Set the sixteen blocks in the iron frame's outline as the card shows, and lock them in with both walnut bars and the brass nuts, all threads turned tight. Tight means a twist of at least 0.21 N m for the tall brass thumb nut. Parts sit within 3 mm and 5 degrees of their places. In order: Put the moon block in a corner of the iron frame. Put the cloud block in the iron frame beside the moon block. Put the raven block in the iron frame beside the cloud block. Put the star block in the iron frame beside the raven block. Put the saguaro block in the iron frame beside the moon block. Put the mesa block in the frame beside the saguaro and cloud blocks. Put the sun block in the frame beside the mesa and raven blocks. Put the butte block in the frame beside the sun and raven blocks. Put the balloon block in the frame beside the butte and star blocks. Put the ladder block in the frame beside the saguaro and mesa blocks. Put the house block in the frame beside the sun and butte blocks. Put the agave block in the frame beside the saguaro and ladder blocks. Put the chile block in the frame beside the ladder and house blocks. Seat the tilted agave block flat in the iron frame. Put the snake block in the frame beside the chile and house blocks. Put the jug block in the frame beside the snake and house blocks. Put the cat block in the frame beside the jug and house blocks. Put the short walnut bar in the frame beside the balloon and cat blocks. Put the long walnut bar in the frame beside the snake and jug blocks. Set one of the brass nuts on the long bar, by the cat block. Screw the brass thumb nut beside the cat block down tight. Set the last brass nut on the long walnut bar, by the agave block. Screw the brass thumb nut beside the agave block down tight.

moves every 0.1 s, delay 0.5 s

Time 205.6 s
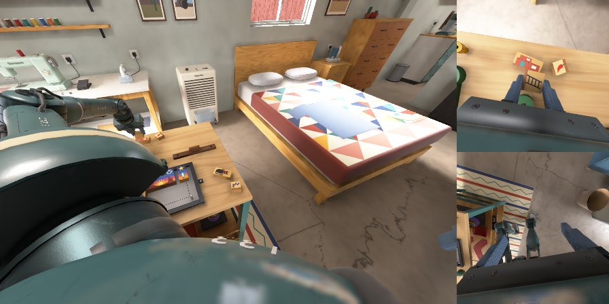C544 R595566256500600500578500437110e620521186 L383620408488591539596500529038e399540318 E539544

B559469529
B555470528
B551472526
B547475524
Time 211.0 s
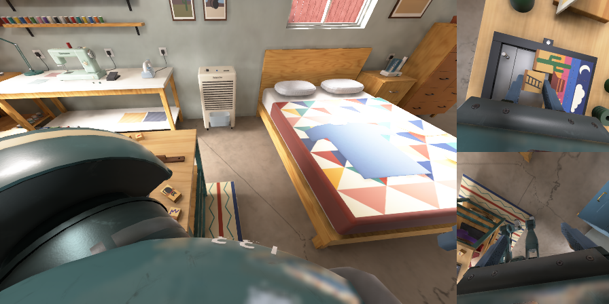C544 R595566256500600500578499437110e625521189 L367635320460591496490500599038e386522281 E539544

L500497499509500501500e497500480
L500494499518500502500
L500493499522500502500
L501494501521500501500
L501496506514500501500
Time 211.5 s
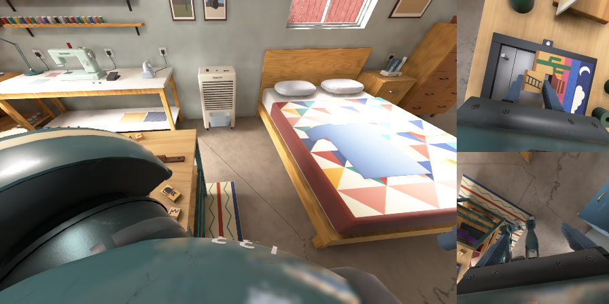C544 R595566256500600500578499437110e625521189 L367635320459591496490499599040e386522281 E539544

L500499510
L499500510
L498500508
hold
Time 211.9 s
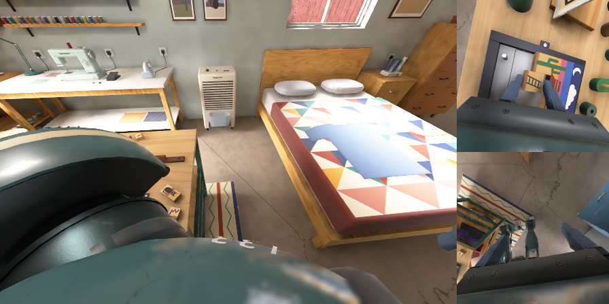C544 R595566256500600500578499437110e625521189 L367633320457589515490478597043e384523268 E539544

hold
hold
L501496501500500500540
L501491501500500500540
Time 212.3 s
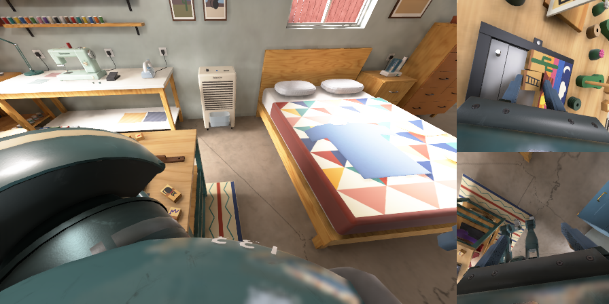C544 R595566256500600500578499437110e625521189 L367632323456586526490466594044e384527261 E539544

L501484501500500500540
L500480501500500500540
L500480502500501500540
L502483506500503500540
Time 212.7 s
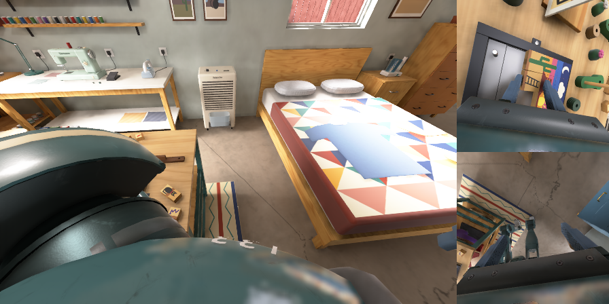C544 R595566256500600500578499437110e625521189 L366632324456586526490467594044e384527262 E539544

L505488518498508500537
L508493530495513501500e502488531
L512498545493518501500
L515501555492523502500
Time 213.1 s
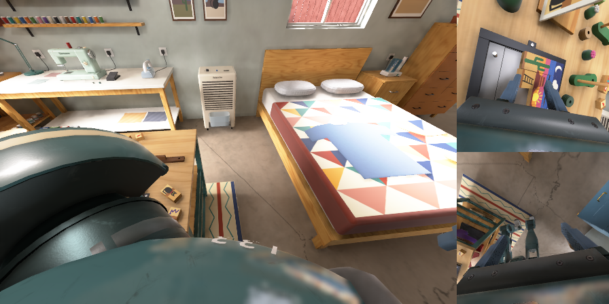C544 R595566256500600500578499437110e625521189 L367625324456586526490467594052e385522261 E539544

L517503560492526502500
L517504561493527502500
L517503562494527503500
L517503563494527503500
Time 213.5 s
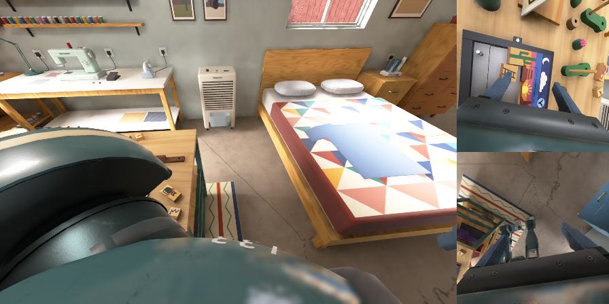C544 R595566256500600500578499437110e625521189 L369621331459587527501470595084e386517267 E539544

L517503563494528503500
L517503562495528504500
L517502561496528504500
L516502560497527504500
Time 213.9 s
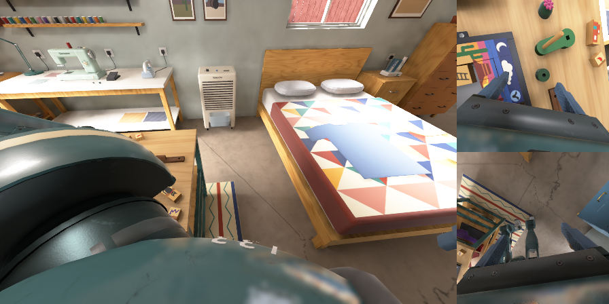C544 R595566256500600500578499437110e625521189 L376622359468590531540483590094e389517288 E539544

L514502553498524504500
L512502545499520504500
L508501531500514503500
L505500518500509502500
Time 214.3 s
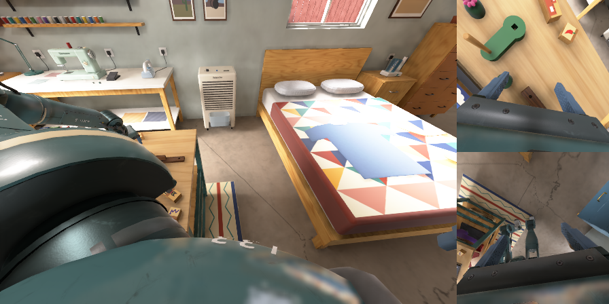C544 R595566256500600500578499437110e625521189 L383624386477591534573493568094e393527305 E539544

L501499508
hold
hold
hold
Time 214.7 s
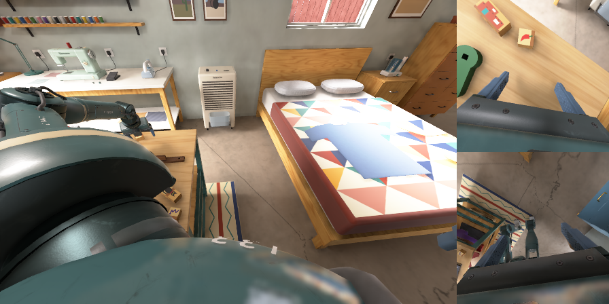C544 R595566256500600500578499437110e625521189 L389625407484592537591499542094e401539318 E539544

hold
hold
L499501500
hold
hold
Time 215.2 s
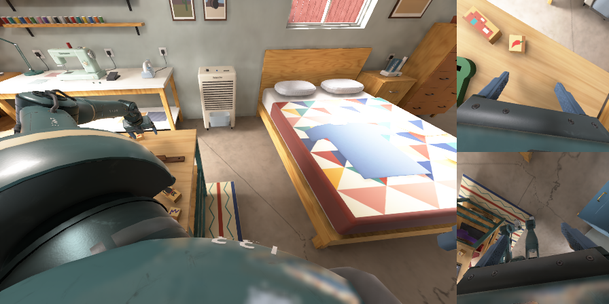C544 R595566256500600500578499437110e625521189 L390624410485591538593500537094e404543321 E539544

L500500500
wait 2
B497502498
B491505495
B485509492
B479513489
B473517485
B467520482
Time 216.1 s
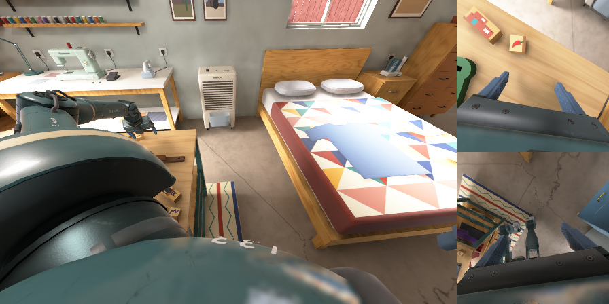C544 R595566256500600500578499437110e625521189 L390625410485591538593500537094e404543321 E539544

B462523479
B458526477
B454529474
B450531472
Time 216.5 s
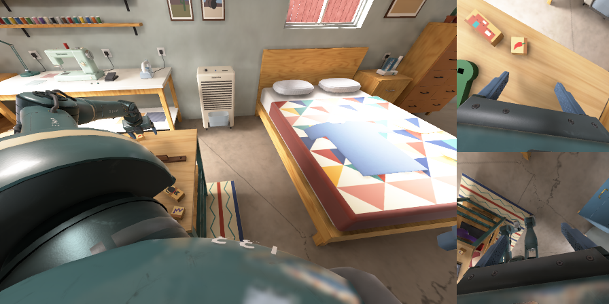C544 R595566256500600500578500437110e623521188 L390625410485591538593500537094e403543321 E539544

B446534470
B443536468
B441538467
B440538466
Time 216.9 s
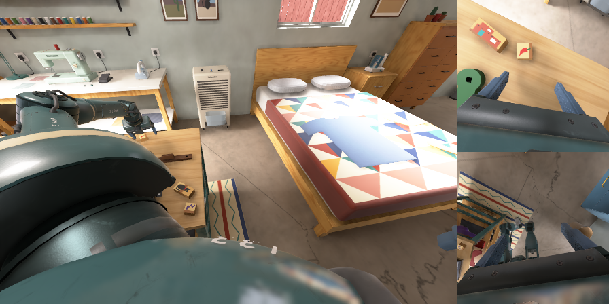C544 R595566256500600500578500437110e624521189 L390625410485591538593500537094e404543321 E539544

B438539465
B437539465
B438539466
B439539466
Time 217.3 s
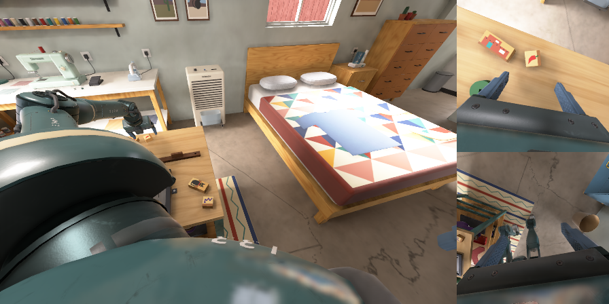C544 R595566256500600500578500437110e620521186 L389624410485591538593500537094e402543321 E539544

B440539466
B441537467
B444535469
B447533470
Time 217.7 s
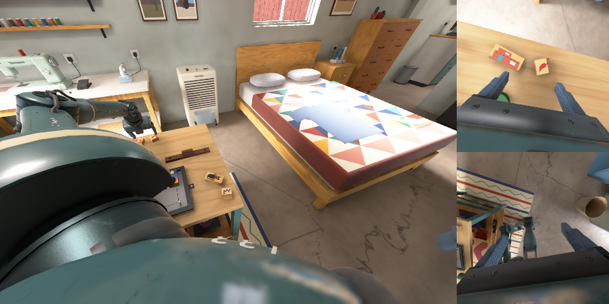C544 R595566256500600500578500437110e625521189 L390625410485591538593500537094e404543321 E539544

B451531472
B454529475
B459526478
B464522480
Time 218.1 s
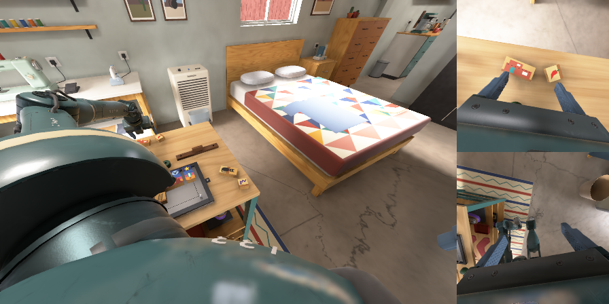C544 R595566256500600500578499437110e625521189 L390625410485591538593500537094e404543321 E539544

B470518483
B475515486
B481512489
B486508492
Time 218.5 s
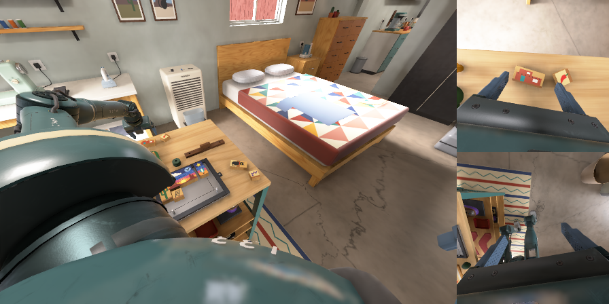C544 R595566256500600500578499437110e622521187 L390625410485591538593500537094e403543321 E539544

B493504496
hold
hold
hold
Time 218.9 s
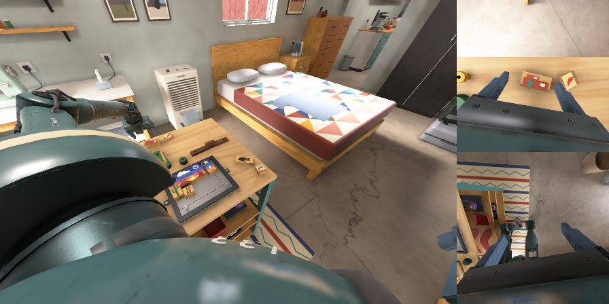C544 R595566256500600500578499437110e625521189 L390625410485591538593500537094e404543321 E539544

hold
hold
hold
L509502501
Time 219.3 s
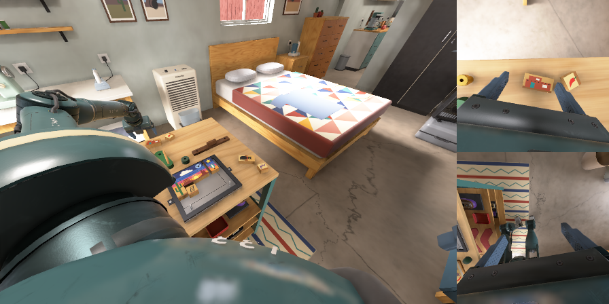C544 R595566256500600500578499437110e625521189 L390625410485591538593500537094e404543322 E539544

L517504501
L514509501
L505513501
L500520500
